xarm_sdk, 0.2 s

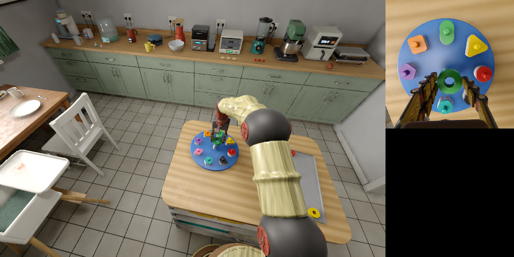R 679 274 120, 0 0 -100, 0 -100 0, 56. Base. Camera 54 222 915, 62 22 -75, 33 -94 0
arm.set_servo_cartesian([679.2, 273.6, 120.3, 179.7, -0.1, 0.2])
arm.set_gripper_position(358)
base.move(0.0, 0.0, 0.0)

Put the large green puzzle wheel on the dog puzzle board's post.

arm.set_servo_cartesian([676.9, 287.5, 115.2, 180.2, -0.3, 0.8])
arm.set_gripper_position(303)
base.move(0.1, 0.3, 0.0)
